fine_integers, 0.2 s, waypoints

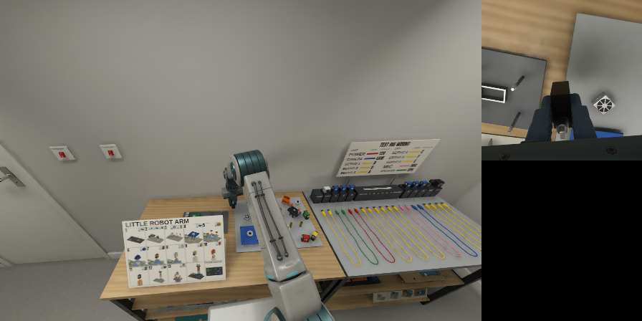R 646 107 111, -1 0 -100, 19 -98 0, 19. Base. Camera 11 139 858, 81 -10 -57, -12 -99 0
64606,10706,11090,-31274,-2941,126,1899,0,0,0

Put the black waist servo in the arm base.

62083,18024,11732,-27732,-14685,152,39,-5,0,-11
